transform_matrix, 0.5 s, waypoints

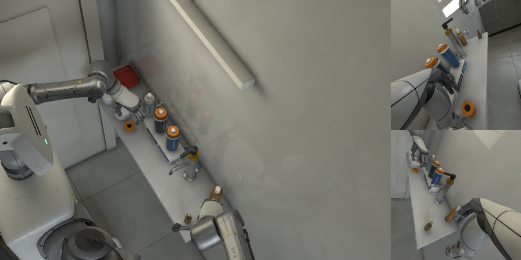R 464 -208 182, 0 0 -100, 76 65 0, 60, tips 12 13 134, 26 88 135, 7 89 135, -11 43 71. L 462 309 79, -1 0 -100, -64 76 1, 60, tips 12 -12 134, 26 -89 135, 7 -88 135, -11 -43 71. Base. Camera 81 -546 1600, 33 39 -86, 85 -53 8
right matrix: -0.649 0.761 -0.004 0.464 0.761 0.649 0.004 -0.208 0.005 0.000 -1.000 0.182; gripper: 0.060; thumb: 0.012 0.013 0.134; index: 0.026 0.088 0.135; middle: 0.007 0.089 0.135; ring: -0.011 0.043 0.071
left matrix: -0.764 -0.645 -0.009 0.462 -0.645 0.764 0.002 0.309 0.005 0.007 -1.000 0.079; gripper: 0.060; thumb: 0.012 -0.012 0.134; index: 0.026 -0.089 0.135; middle: 0.007 -0.088 0.135; ring: -0.011 -0.043 0.071
base: 0.000 0.000 0.000

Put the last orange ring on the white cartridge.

right thumb: 0.012 0.012 0.134
left matrix: -0.758 -0.652 0.000 0.462 -0.652 0.758 -0.001 0.310 0.000 -0.001 -1.000 0.044; thumb: 0.012 -0.014 0.134; index: 0.026 -0.088 0.135; middle: 0.007 -0.087 0.135
